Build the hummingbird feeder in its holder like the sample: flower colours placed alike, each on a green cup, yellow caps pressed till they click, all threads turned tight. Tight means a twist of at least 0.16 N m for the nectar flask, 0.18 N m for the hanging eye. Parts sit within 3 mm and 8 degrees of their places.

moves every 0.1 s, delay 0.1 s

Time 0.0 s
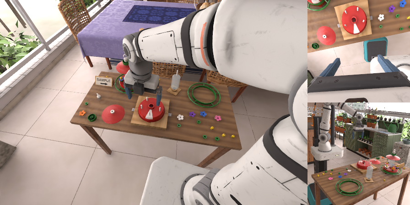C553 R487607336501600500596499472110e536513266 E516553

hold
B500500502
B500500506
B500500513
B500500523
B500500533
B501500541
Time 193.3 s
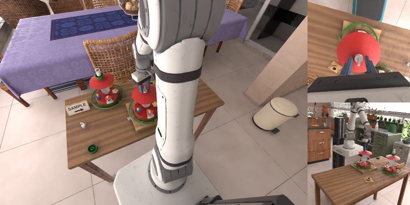C552 R484630377500600500427500432035e505515306 E469552

R497469497500499500500
R490474491500497500500
R481485483500494500528
R471496475500491500500
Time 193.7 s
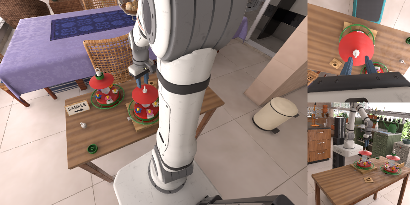C552 R481619374500600500429500430035e506514298 E469552

R465505470500489500500
R463516468499488500500
R464526469499489500500
R465532470500489501500
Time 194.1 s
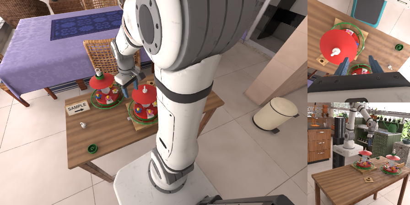C552 R467623362501600500441500419062e506513294 E469552

R465533470500489501500
R465533470499489501500
R465533470499489501500
R466534470500489501500
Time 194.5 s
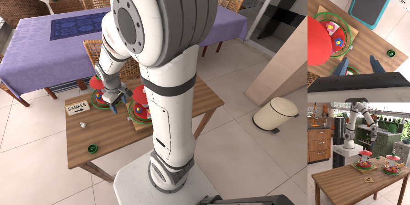C552 R453637349501600500455500411063e499514297 E469552

R465534470500489501500
R465533470500490501500
R465533470499490500500
R465533470499489500500
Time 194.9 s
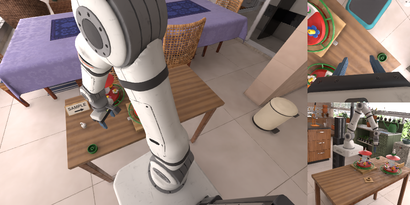C552 R438651336501600500469500405063e486518302 E469552

R465534470500489501500
R465534470500489501500
R466532471500490501500
R469529474499491501500
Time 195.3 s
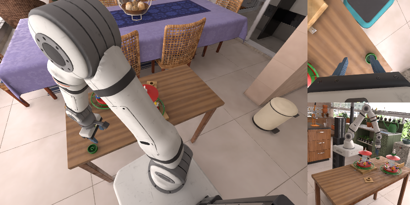C552 R424665324501600500485500401063e468524304 E469552

R474525478499492501500
R482518484500494501500
R488511490500496501500
hold
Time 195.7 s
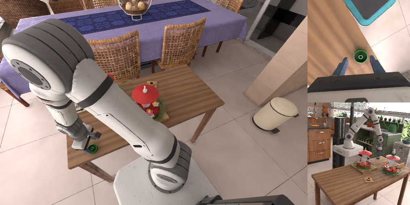C552 R414674315500600500495500400063e455532302 E469552

R498501499
hold
hold
R500509499500491500500
R500517499500484500500
